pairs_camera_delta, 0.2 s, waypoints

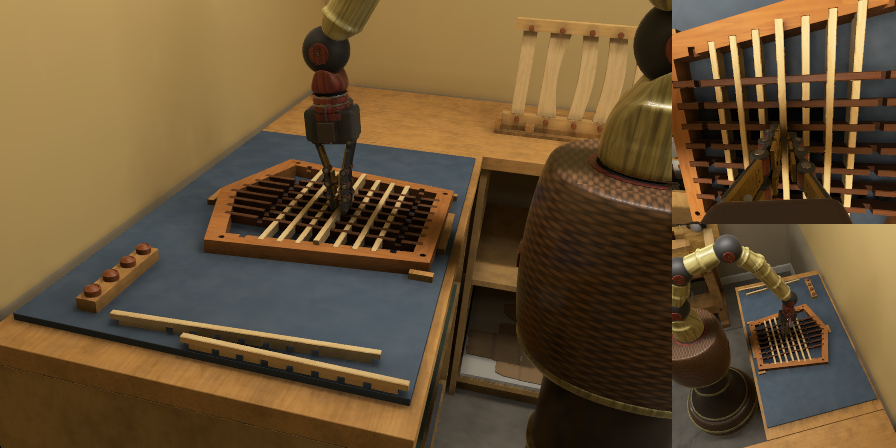R 7 -43 1224, 9 91 40, -96 -3 28, 9. Base. Camera 537, 4 -90 -42

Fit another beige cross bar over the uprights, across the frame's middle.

position x=-2 y=+2 z=+1 rotation rx=+0.8 ry=-0.9 rz=+2.7 grip=-9 | base forward=+0 left=+0 turn_left=+0.0
